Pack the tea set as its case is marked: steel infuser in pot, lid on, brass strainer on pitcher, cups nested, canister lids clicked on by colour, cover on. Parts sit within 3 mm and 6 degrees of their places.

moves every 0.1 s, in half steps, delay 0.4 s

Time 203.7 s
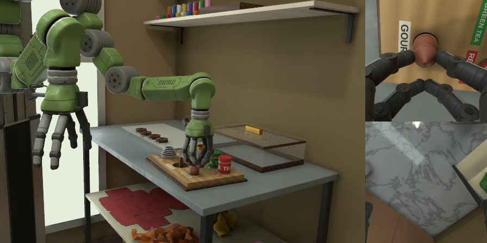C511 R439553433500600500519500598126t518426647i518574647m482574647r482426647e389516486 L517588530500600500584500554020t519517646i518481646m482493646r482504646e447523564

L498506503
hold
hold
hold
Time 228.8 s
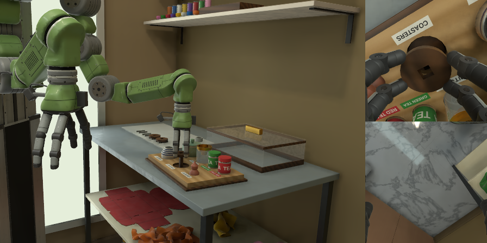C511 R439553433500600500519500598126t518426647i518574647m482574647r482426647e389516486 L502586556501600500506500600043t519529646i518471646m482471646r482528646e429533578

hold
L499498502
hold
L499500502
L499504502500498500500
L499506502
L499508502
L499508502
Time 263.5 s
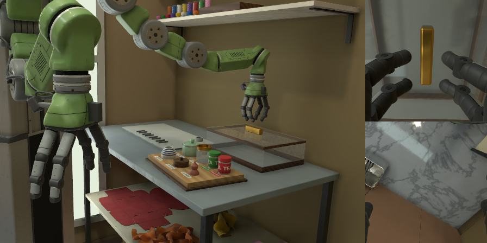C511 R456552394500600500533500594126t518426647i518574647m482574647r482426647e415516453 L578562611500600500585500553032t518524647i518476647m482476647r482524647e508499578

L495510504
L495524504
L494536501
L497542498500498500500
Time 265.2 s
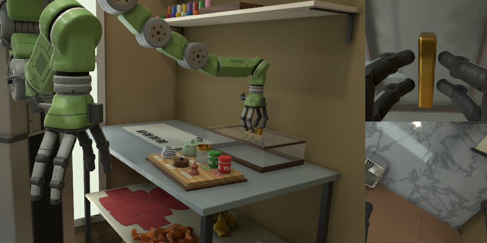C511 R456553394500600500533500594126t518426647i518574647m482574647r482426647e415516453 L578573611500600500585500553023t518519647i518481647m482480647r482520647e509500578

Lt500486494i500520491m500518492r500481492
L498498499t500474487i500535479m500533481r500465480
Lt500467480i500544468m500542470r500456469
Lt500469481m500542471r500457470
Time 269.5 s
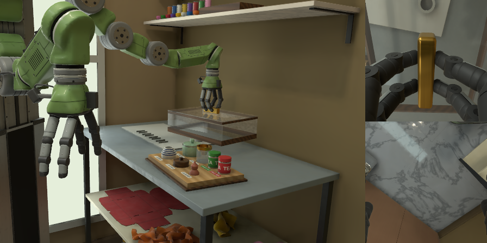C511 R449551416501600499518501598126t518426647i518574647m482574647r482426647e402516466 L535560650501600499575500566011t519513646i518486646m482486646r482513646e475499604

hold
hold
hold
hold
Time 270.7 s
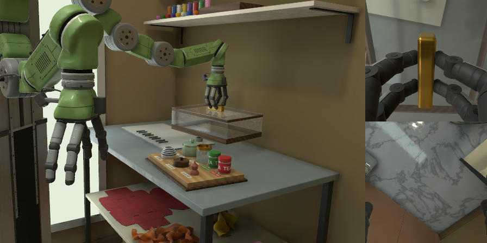C511 R452552414500600500519500598126t518426647i518574647m482574647r482426647e402516466 L539553644500600500576500565011t518513646i518486646m482486646r482513646e474500601

L466494395497508501500
L464494398497508501500
L464494398499506502500
L463494395499508502500
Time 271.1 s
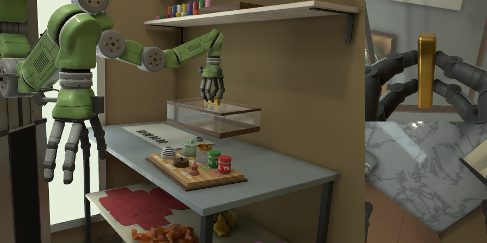C511 R452553414500600500519500598126t518426647i518574647m482574647r482426647e402516466 L533546627500600501579499561011t518513646i518486646m482486646r482513646e468505592

L463494395499508502500
L466496395499508502500
L466500395499508502500
L465506396499508502500t500471483i501544468m501542472
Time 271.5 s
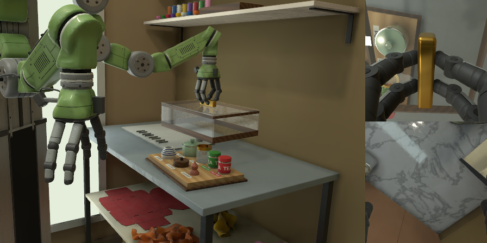C511 R452552414500600500519500598126t518426647i518574647m482574647r482426647e402516466 L527545605501600501582499557011t518513646i518486646m482486646r482513646e459509580

L465520401497506501500
L467536409497506501500
L474558432499508502500
L483570455499508502500
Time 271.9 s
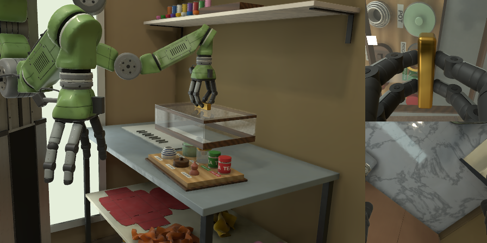C511 R452553414500600500519500598126t518426647i518574647m482574647r482426647e402516466 L520546580500600501586499551011t518513646i518486646m482486646r482513646e447512568

L490560478
L495540492
L497518501
hold
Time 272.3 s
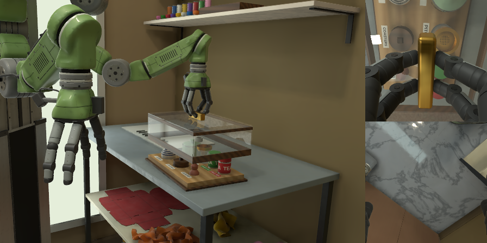C511 R452553414500600500519500598126t518426647i518574647m482574647r482426647e402516466 L515554564500600501588500548011t518514646i518487646m482486646r482514646e443518565

hold
hold
hold
hold
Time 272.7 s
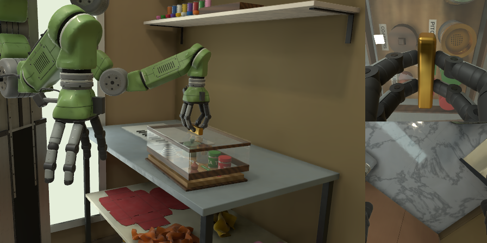C511 R452553414500600500519500598126t518426647i518574647m482574647r482426647e402516466 L514564561499600500589501546011t518514646i518487646m482486646r482513646e441525564

L499496502
L500498504
hold
hold
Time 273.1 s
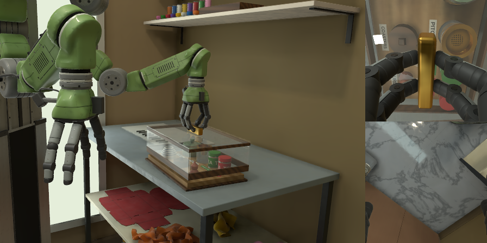C511 R452553414500600500519500598126t518426647i518574647m482574647r482426647e402516466 L514564561499600500589500546011t518514646i518487646m482486646r482514646e441525564

L497494501
hold
hold
L494498501500502500500
L494502501
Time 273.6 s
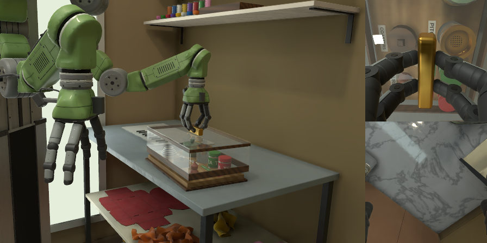C511 R452553414500600500519500598126t518426647i518574647m482574647r482426647e402516466 L514564562499600500589501546011t518514646i518487646m482486646r482514646e441525564

L494504501
L497504501
L497506501
L497506501i501544467m501541472r501458470
L498504499
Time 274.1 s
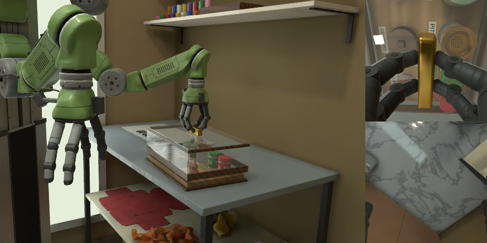C511 R452553414500600500519500598126t518426647i518574647m482574647r482426647e402516466 L513565562499600500589501545011t518514646i518487646m482486646r482513646e440525564

L498504499
L497506501
L497506501498500499500
L497506501
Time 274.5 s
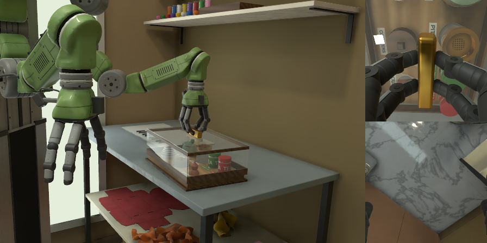C511 R452553414500600500519500598126t518426647i518574647m482574647r482426647e402516466 L513567562499600500589501545011t518514646i518487646m482486646r482513646e440527564

L497506501
L498506499
L498506499
hold
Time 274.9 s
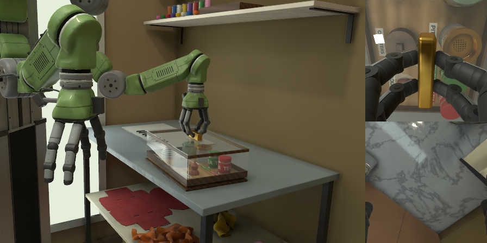C511 R452553414500600500519500598126t518426647i518574647m482574647r482426647e402516466 L513569562499600500589501545011t518514646i518487646m482486646r482514646e439527564

hold
L494502501t499480490i501532481m501529484r501470483
Lt500495498i500508497m500508497r500492497
Lt500501500i500499500m500499500r500501500
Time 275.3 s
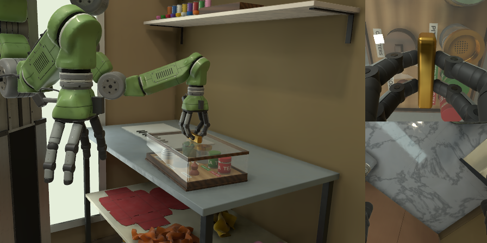C511 R452553414500600500519500598126t518426647i518574647m482574647r482426647e402516466 L513572562500600500589501545011t519513646i518487646m482486646r482513646e439528564

Lt500501500i500499500m500499500
Lt500501500i500499500m500499500r500501500
Lt500501500i500498500m500498500r500501500
Lt500507500i500492500m500493500r500507500
Lt500509500i500492500m500492500r500508500
Lt500506500r500506500
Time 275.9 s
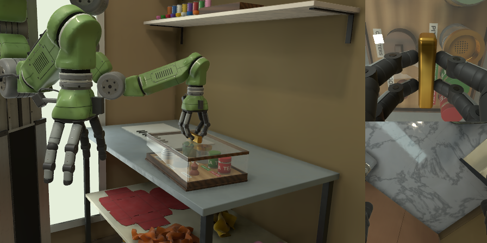C511 R452553414500600500519500598126t518426647i518574647m482574647r482426647e402516466 L513572562500600499589500545016t518517646i518484647m482484646r482517647e439528564

Lt500501500
hold
L497496501t500503500i500496500m500496500r500503500
L497488501t500509501i500491500m500491501r500509500
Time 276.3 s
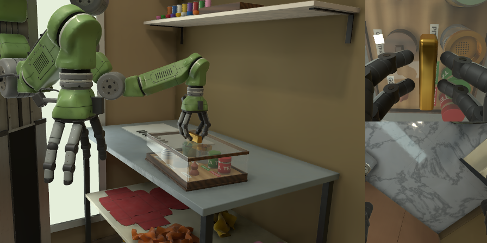C511 R452553414500600500519500598126t518426647i518574647m482574647r482426647e402516466 L513572562500600499589501545031t518524646i518478647m482478646r482523647e438528564

L499474502t500514501i500486500m500486501r500514500
L499452502t500516500i500483500m500483500r500517500
L493434500t500517500i500482500m500482500r500518500
L478430501t500515500i500484500m500484500r500516500
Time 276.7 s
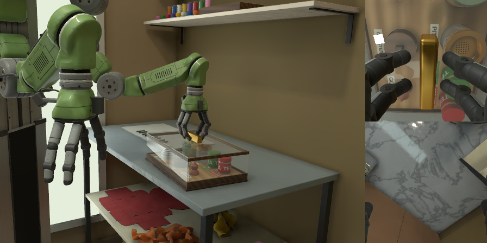C511 R452553414500600500519500598126t518426647i518574647m482574647r482426647e402516466 L513572562500600499589501545036t518526646i518474647m482474646r482526647e438528564

L466438502
L465460504
L470482503
L483494501
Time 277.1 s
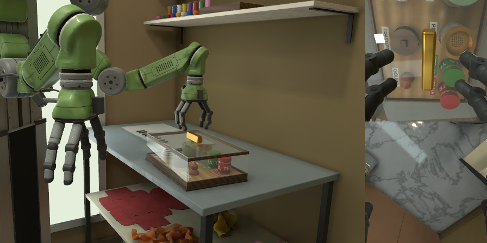C511 R452553414500600500519500598126t518426647i518574647m482574647r482426647e402516466 L512560562500600499589500545076t518546647i518454647m482455647r482546647e439524564

Le493474500
hold
hold
hold
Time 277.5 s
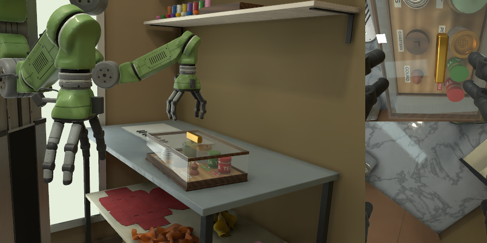C511 R452553414500600500519500598126t518426647i518574647m482574647r482426647e402516466 L505553563500600499589500545090t518553647i518447647m482447647r482553647e434519565

hold
hold
hold
hold
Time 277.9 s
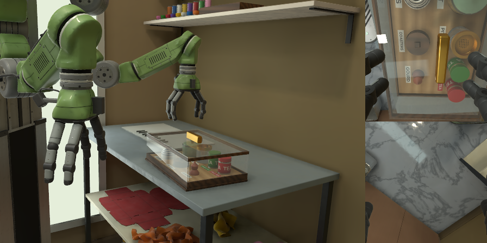C511 R452553414500600500519500598126t518426647i518574647m482574647r482426647e402516466 L506553563500600499589501545090t518553647i518447647m482447647r482553647e434518565

hold
hold
hold
hold
hold
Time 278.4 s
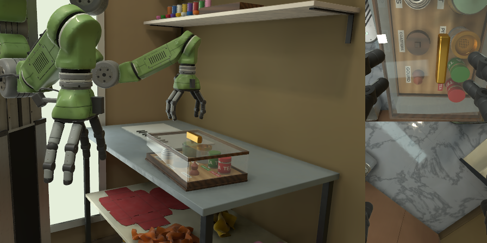C511 R452553414500600500519500598126t518426647i518574647m482574647r482426647e402516466 L505553563500600499589501545090t518553647i518447647m482447647r482553647e434518565

hold
hold
hold
hold
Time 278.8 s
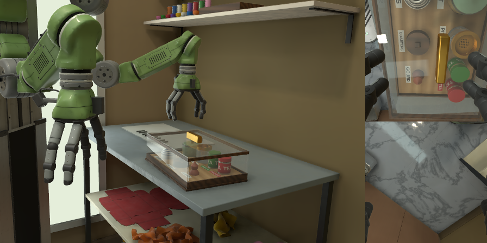C511 R452553414500600500519500598126t518426647i518574647m482574647r482426647e402516466 L505553563500600499589501545090t518553647i518447647m482447647r482553647e434518565

done
